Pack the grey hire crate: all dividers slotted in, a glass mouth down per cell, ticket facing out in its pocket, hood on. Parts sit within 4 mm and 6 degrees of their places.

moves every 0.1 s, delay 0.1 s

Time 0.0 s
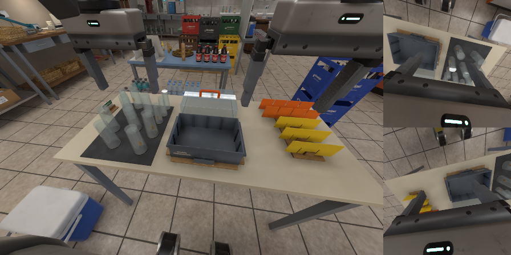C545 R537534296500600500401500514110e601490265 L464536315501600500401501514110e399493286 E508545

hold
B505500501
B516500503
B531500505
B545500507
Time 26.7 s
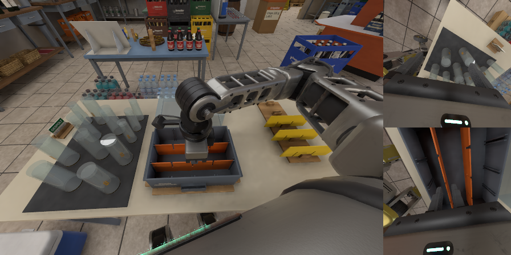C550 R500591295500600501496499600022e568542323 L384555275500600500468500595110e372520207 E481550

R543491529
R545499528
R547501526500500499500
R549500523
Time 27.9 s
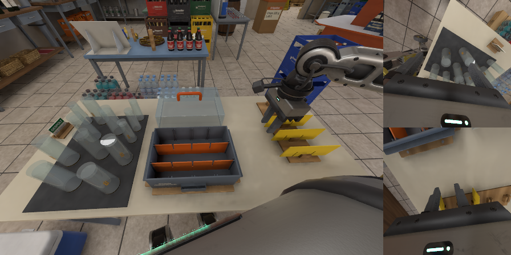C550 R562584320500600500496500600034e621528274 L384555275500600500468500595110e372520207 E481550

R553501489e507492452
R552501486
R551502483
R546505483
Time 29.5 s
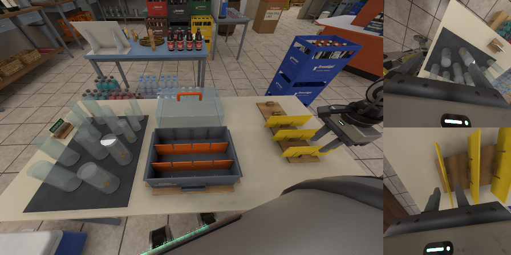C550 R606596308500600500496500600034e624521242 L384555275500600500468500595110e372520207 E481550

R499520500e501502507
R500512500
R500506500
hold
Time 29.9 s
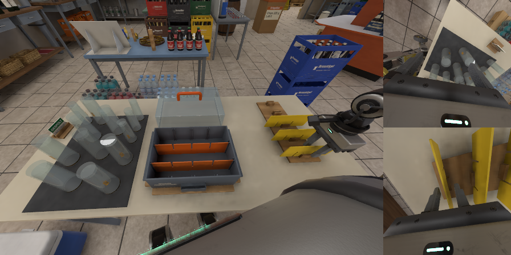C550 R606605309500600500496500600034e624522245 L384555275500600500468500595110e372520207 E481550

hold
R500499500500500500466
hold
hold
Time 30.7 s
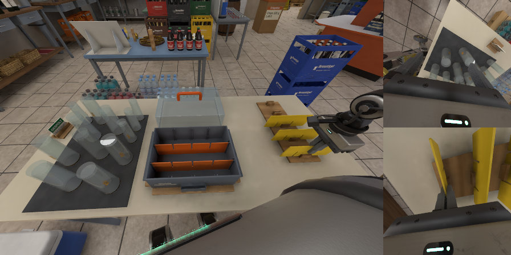C550 R606604309500600500496500600002e624522245 L384555275500600500468500595110e372520207 E481550

R490470502500496500500
R481463504500493500500
R468467507500489500500e502504508
R458475509500485500500e503509521
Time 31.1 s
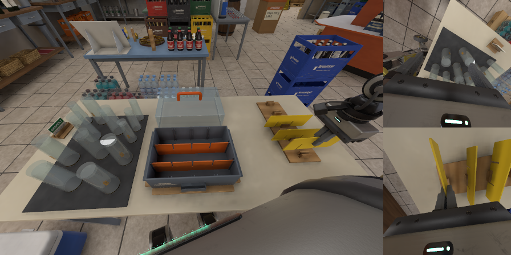C550 R600591310500600500488500599002e624521243 L384555275500600500468500595110e372520207 E481550

R455479510500484500500
R454481510500483500500
R452484508499483500500
R450488507499482501500
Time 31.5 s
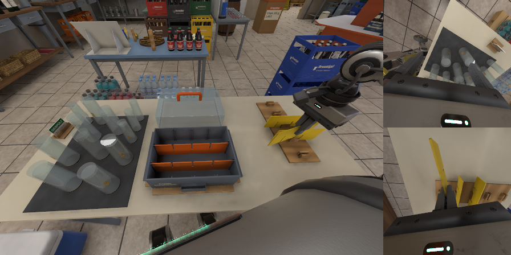C550 R580582314501600501464500593002e625524255 L384555275500600500468500595110e372520207 E481550

R450493506500482501500
R449496504500482500500
R449498502500481500500
R449499500500481501500
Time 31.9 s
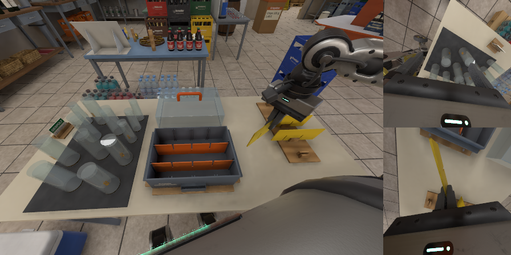C550 R558579316501600500439500579002e620528277 L384555275500600500468500595110e372520207 E481550

R449499499500482501500
R449500498500481500500
R448500497500481500500e458506548
R448500496500482501500
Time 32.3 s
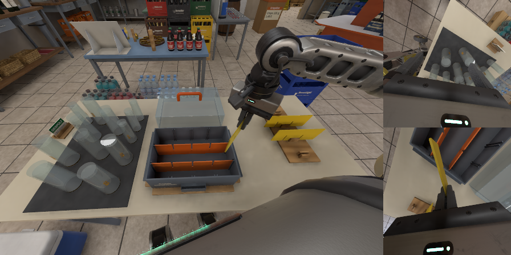C550 R535579315500600500419500559002e607534299 L384555275500600500468500595110e372520207 E481550

R449499494500482501500
R450500492500481500500
R450500490500481500500
R450500489500482501500
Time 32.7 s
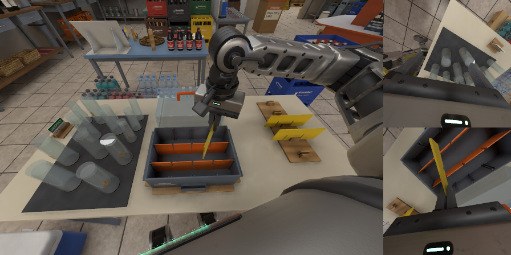C550 R512578312501600500406501533002e586535317 L384554275500600500468500595110e372520207 E481550

R451500488500482501500
R453500487500483501500
R460500488500485501500
R468500491500488501500
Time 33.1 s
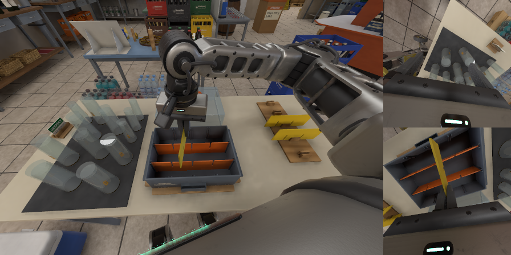C550 R491578307500600500400500507002e562536325 L384554275500600500468500595110e372520207 E481550

R478500494500492500500
R487501496500495500500
R494501498
R498502500
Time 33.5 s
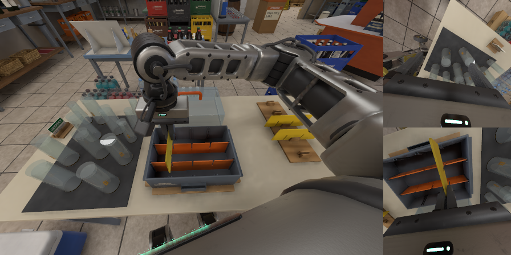C550 R483578304500600500400500496002e551536326 L384554275500600500468500595110e372520207 E481550

hold
hold
hold
R500508500
R499516500
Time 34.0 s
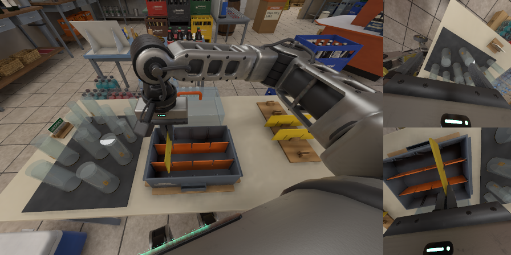C550 R482579305500600500400500496002e550536326 L384554275500600500468500595110e372520207 E481550

R499519500
R500519500
R500517500
R500515500
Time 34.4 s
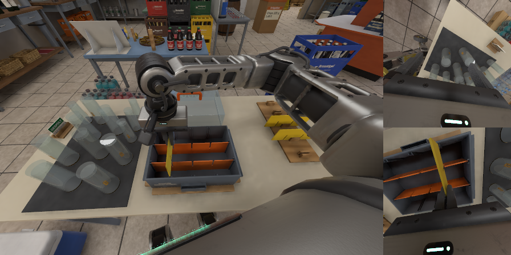C550 R482586305500600500400500496002e551540325 L384554275500600500468500595110e372520207 E481550

R500517500501500500500
R500521500
R500522500
R500522501
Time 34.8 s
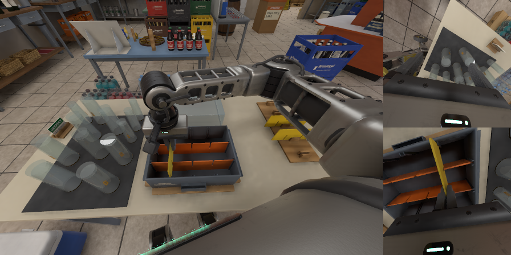C550 R482594305500600500400500496002e551544325 L384554275500600500468500595110e372520207 E481550

R500520500
R500518500
R500513500
R500508500
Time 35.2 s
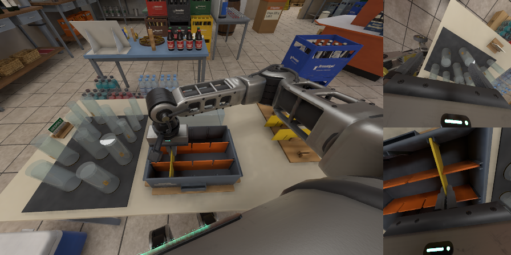C550 R482604305500600500400500496002e552548324 L384554275500600500468500595110e372520207 E481550

R500504500
hold
hold
R500502500500500500520
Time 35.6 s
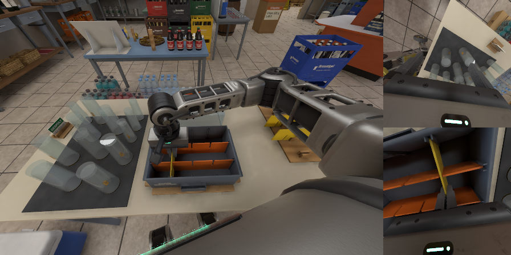C550 R482605305500600500400500496002e552549323 L384554275500600500468500595110e372520207 E481550

hold
hold
R500499500
R500494500
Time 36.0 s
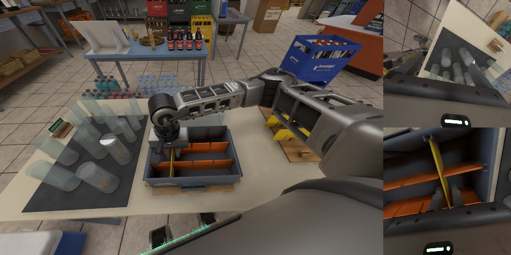C550 R482606305500600500400500496022e552550323 L384554275500600500468500595110e372520207 E481550

R500484500
R501471500
R503457501500501500500
R513456503500505500500
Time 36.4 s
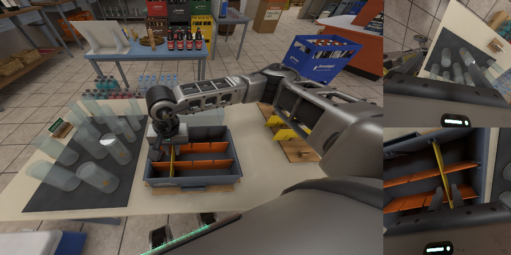C550 R482599305500600500400500496022e552546324 L384554275500600500468500595110e372520207 E481550

R529465506500511500500
R542479509500516500512
R550491511500518500500
R552499511500519500500
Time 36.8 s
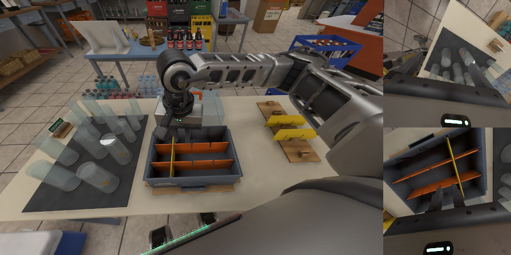C550 R494584307499600501401499511034e563539324 L384554275500600500468500595110e372520207 E481550

R553501510499519499500
R552500510499519499500e556494473
R552500511500519499500e554492468
R553501511500520499500e551490463
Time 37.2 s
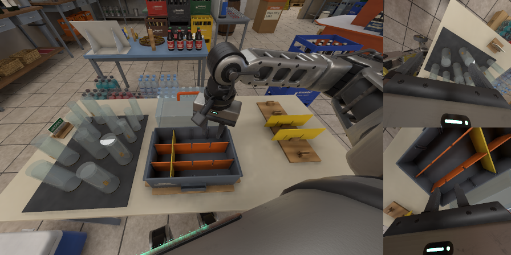C550 R514583311499600500407499536034e589537315 L384554275500600500468500595110e372520207 E481550

R553501510500520500500
R552500510500519500500
R553500510500519499500
R553500510500519499500
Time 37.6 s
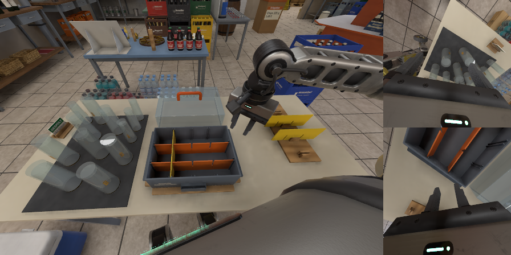C550 R537583316499600500422499562034e610533296 L384554275500600500468500595110e372520207 E481550

R553501509500519500500
R553502508500519500500
R553502509500519500500
R553502509500520499500
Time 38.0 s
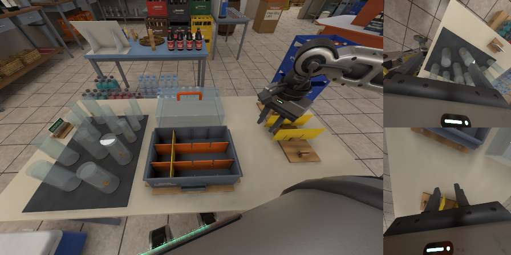C550 R564584321499600500446499584034e621528276 L384554275500600500468500595110e372520207 E481550

R553501509500520499500
R552501509500519500500
R552502508500519500500
R547506507500517499500e502499486
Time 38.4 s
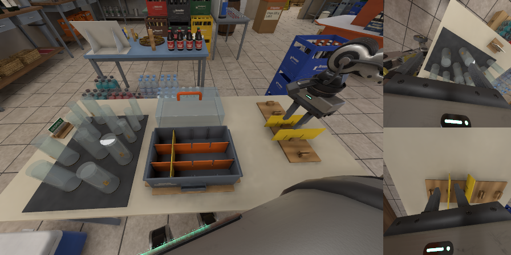C550 R584584324500600500470500595034e624524263 L384554275500600500468500595110e372520207 E481550

R538512506500514499500
R526515504500509500500
R513515502500504500500
R504511501
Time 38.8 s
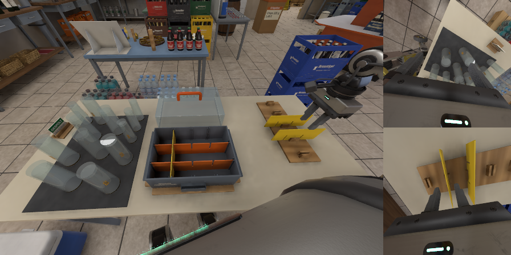C550 R604589327499600500495500600034e624524259 L384555275500600500468500595110e372520207 E481550

R500506501
R499503500
hold
hold
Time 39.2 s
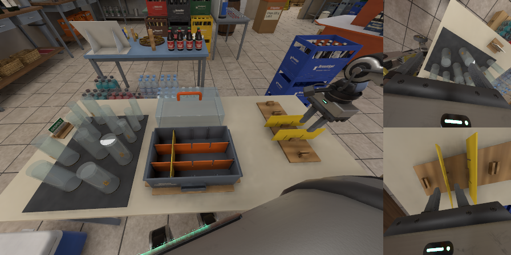C550 R605593327500600500495500600034e624524259 L384555275500600500468500595110e372520207 E481550

hold
R500508500
R500516500500501500500
R500522500
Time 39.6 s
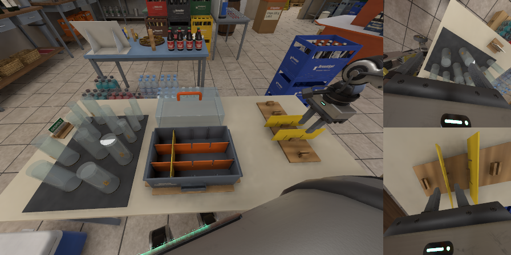C550 R605594327500600500495500600034e624524259 L384555275500600500468500595110e372520207 E481550

R500525500
R500520500
R500512500500500499466
R500505500
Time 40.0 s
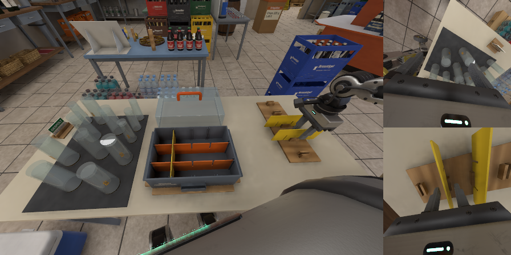C550 R605604327500600500496500600032e624524262 L384555275500600500468500595110e372520207 E481550

hold
hold
R500499500
R500490500
R498480500501499500500
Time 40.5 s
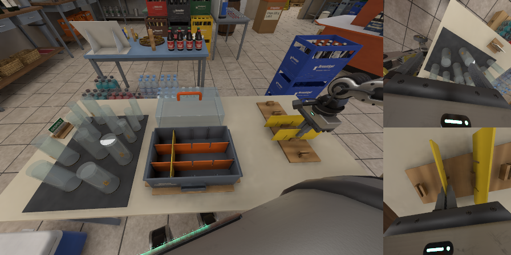C550 R605605327501600500496500600002e624524263 L384555275500600500468500595110e372520207 E481550

R488471498500495500500
R476466497500490500500
R463472495500484500500e500504503
R454481493499481500500e499506511
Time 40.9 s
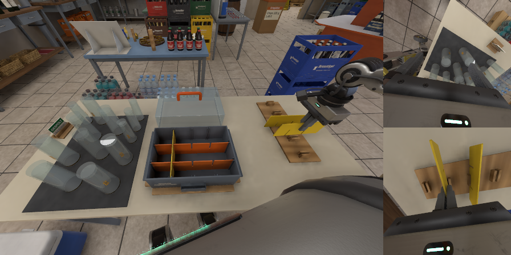C550 R600593327501600501488499599002e624523260 L384555275500600500468500595110e372520207 E481550

R450485493499479500500e498506518
R450485492499479501500
R450484492500479501500
R450485492500479500500
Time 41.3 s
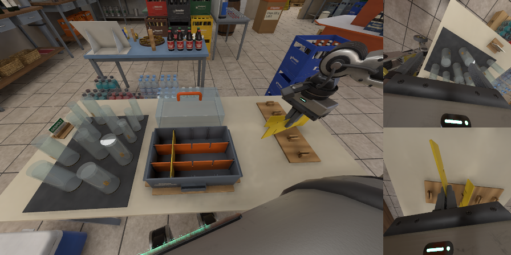C550 R579585323500600500459500591002e623526267 L384555275500600500468500595110e372520207 E481550

R449487492500479500500
R449490491500479501500
R449494490500478501500
R449497489499478500500
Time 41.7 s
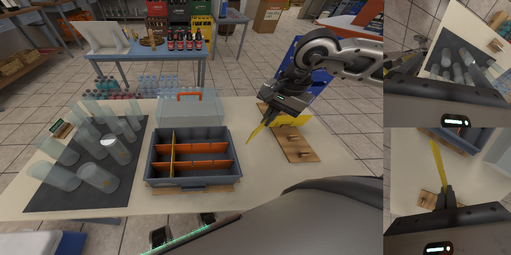C550 R559580320501600501435500576002e618530283 L384555275500600500468500595110e372520207 E481550

R448499489499478500500e467506548
R448500489500478500500e462505546
R449500488500478501500
R449500487500478501500
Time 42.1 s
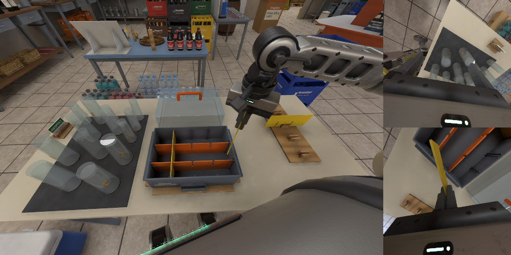C550 R533578315501600500411501546002e604533304 L384554275500600500468500595110e372520207 E481550

R449500487500479501500
R451500487500479500500
R457500488500481500500
R465500490500485501500
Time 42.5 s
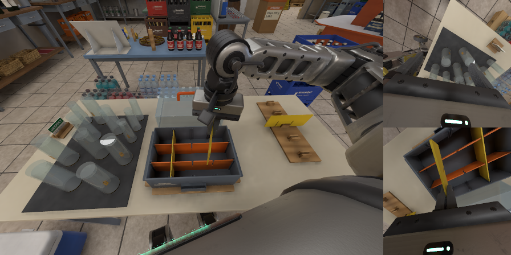C550 R514578310500600500402500518002e581535319 L384554275500600500468500595110e372520207 E481550

R476500493500490501500
R486501496500494500500
R493502498500497500500
hold
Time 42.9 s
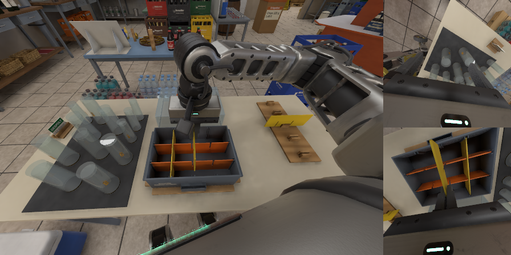C550 R500578305500600500400500497002e568536324 L384554275500600500468500595110e372520207 E481550

R500501500
hold
hold
hold
R500508499
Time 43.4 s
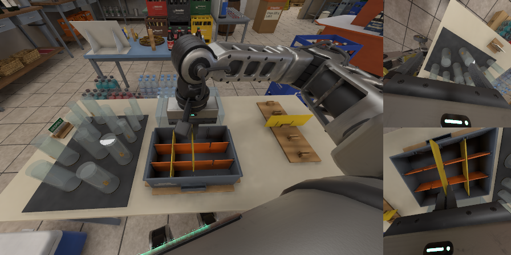C550 R499579305500600500400500496002e567536324 L384554275500600500468500595110e372520207 E481550

R500516499
R500519499
R500518500
R500516500
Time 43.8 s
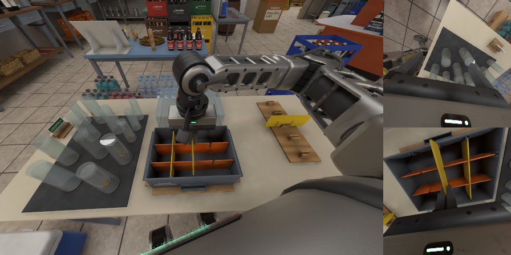C550 R499586305500600500400500496002e568539323 L384554275500600500468500595110e372520207 E481550

R500515500
R500518500
R500520500
R500521500
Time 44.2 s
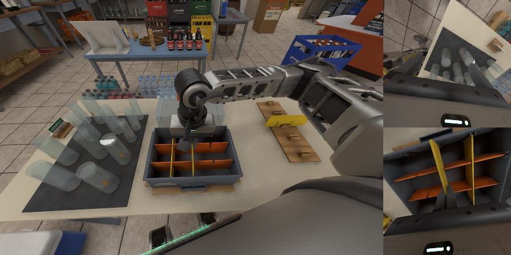C550 R499593305500600500400500496002e568543322 L384554275500600500468500595110e372520207 E481550

R500521500
R500521500
R500518500
R500513500
